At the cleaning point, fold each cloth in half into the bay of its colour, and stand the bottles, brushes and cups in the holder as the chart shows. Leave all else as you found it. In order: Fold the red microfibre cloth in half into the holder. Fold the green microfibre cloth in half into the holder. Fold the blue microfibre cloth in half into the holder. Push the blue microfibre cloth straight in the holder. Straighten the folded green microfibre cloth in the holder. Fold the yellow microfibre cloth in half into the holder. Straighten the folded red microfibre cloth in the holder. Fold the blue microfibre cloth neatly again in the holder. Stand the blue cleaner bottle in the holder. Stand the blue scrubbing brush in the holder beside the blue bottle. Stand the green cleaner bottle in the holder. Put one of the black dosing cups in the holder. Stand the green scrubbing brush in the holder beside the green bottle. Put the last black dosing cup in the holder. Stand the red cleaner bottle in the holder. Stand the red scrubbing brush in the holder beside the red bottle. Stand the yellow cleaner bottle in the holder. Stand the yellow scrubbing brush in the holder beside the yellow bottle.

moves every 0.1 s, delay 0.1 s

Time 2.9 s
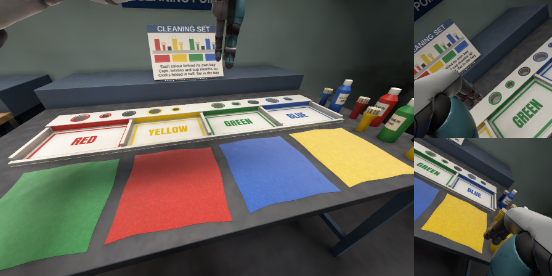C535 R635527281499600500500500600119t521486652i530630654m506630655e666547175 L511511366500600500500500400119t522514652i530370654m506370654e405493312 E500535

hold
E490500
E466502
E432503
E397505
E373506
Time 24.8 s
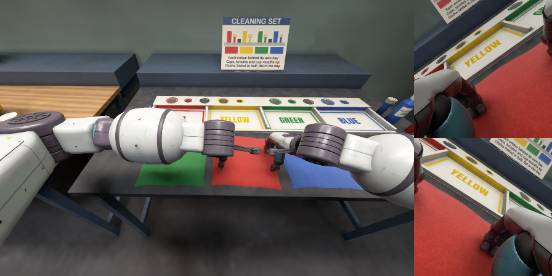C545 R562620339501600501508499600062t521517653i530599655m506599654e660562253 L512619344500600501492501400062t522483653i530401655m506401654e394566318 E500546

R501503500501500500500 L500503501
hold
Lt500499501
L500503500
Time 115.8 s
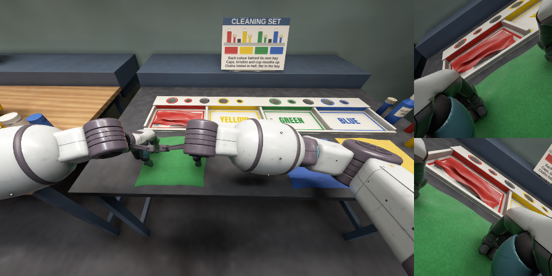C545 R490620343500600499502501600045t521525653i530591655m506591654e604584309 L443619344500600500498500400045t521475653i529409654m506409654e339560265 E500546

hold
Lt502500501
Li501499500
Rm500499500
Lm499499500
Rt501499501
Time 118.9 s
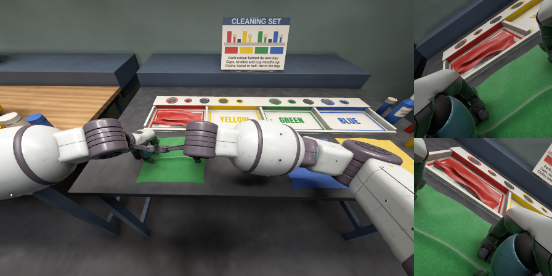C545 R490620343500600501502499600021t522541652i530581654m506583654e603584309 L443619344501600501498501400023t522461652i530417655m506417654e339560264 E500546

Rt500505499i500495499m500496499 L499506499t500495499i500505499m500502500
Rt500507498i500494498m500496499 Lt501490498i500508498m500503499
Rt501510498i500492498m500495499 Lt501489497i500509498
L500505499i500510498m500503499
Rt500506498m500496499 L500505498t500496499m500502500
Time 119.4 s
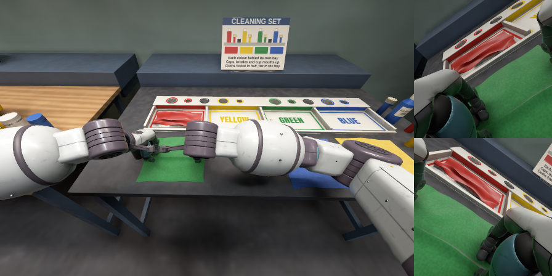C545 R490620343500600501502499600013t522545651i530576653m506582654e604584308 L443619344501600501498501400013t522453651i530418654m506421653e339560264 E500546

Rt500504499i500497500m500496500 Lm500502500
Rm500495499 Lt500498500i500507498
Li500508499m500502500
Rm501495499 Li500507499
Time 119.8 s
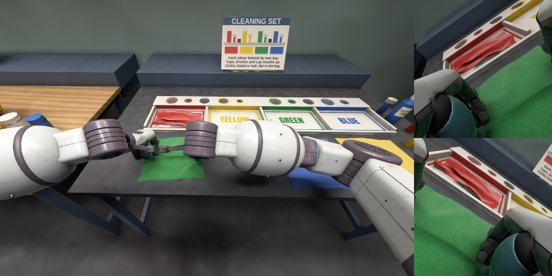C545 R490620343500600501502499600006t523550650i530573653m505580654e603584308 L443619344501600501498501400006t523449650i530422654m506423653e339560264 E500546

Rt499501500i500499500 Lt500501500i500505499
Rt499499501i500501500m500499501 Lt499502501
Rt499497501 Lt499504501i500503499
Rt500497501 Lt499504502
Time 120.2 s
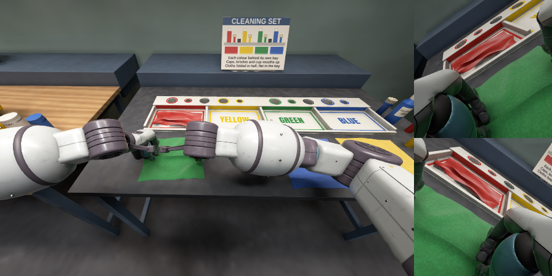C545 R490620343500600501502499600004t522550651i530573653m506576653e604584308 L443619344501600501498501400006t522450650i530424654m506424653e339560264 E500546

hold
R500504499500500500500t500497501i500501501 Lt500503501i500502500m500499501
R500504499502500500500t500496502i500502501m500501501 Lt500503501
R500504498504500500500t499495502 Lt500503501i500501500
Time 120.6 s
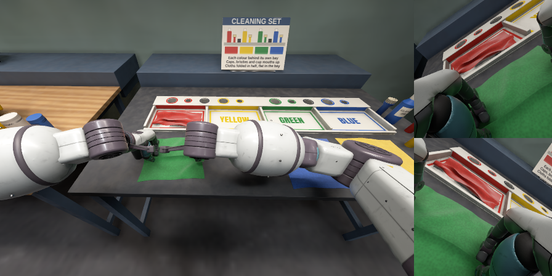C545 R490620343500600501502499600005t522549651i530573653m506576653e604585308 L443619344501600501498501400010t522454652i530423654m506424654e339560264 E500546

R500504499504500500500 Lt500503501
R500504500503500500500
R500504503
R500504504t499494501 Li500501500
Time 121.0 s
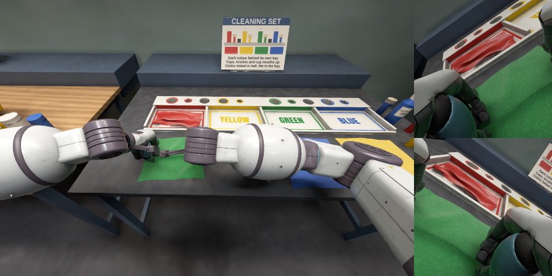C545 R490620343500600506502494600007t522549651i530575654m506577654e604585308 L443619344501600501498501400012t522455652i530423654m506424654e339560264 E500546

R500504506t499489502i500502501
R500501501t499489502 L500501501500500500500t500503501
R500501499t499489502
Rt499490502
